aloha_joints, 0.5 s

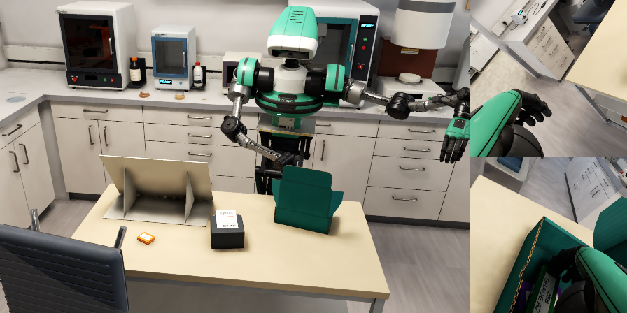R joints 54 4 -66 65 62 -56 -25, 487 139 885, 0 -1 -100, 29 96 -1, 85, tips 15 -5 125, 21 95 125, 3 96 126, -13 89 121, -28 90 109. L joints 61 69 -16 55 81 -92 -44, 469 611 1183, 1 0 -100, -93 36 -1, 68, tips 15 -6 125, 21 -88 125, 4 -88 125, -12 -88 121, -27 -91 109. Torso joints 350. Base. Camera 1933 126 1818, -88 -17 -45, -21 98 3
[1.070, 1.206, -0.284, 0.965, 1.407, -1.607, -0.769, 0.71, 0.015, -0.006, 0.125, 0.021, -0.088, 0.125, 0.004, -0.088, 0.125, -0.012, -0.088, 0.121, -0.027, -0.091, 0.109, 0.939, 0.069, -1.154, 1.143, 1.077, -0.975, -0.430, 0.89, 0.015, -0.005, 0.125, 0.021, 0.095, 0.125, 0.003, 0.096, 0.126, -0.013, 0.089, 0.121, -0.028, 0.090, 0.109, 0.350, 0.000, 0.000, 0.000]

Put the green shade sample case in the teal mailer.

[1.075, 1.203, -0.286, 0.960, 1.403, -1.608, -0.771, 0.70, 0.015, -0.006, 0.125, 0.021, -0.088, 0.125, 0.004, -0.088, 0.125, -0.012, -0.088, 0.121, -0.027, -0.091, 0.109, 0.935, 0.059, -1.153, 1.122, 1.078, -0.966, -0.443, 0.73, 0.015, 0.015, 0.127, 0.020, 0.080, 0.126, 0.003, 0.091, 0.126, -0.013, 0.089, 0.121, -0.028, 0.092, 0.108, 0.350, 0.000, 0.000, 0.000]
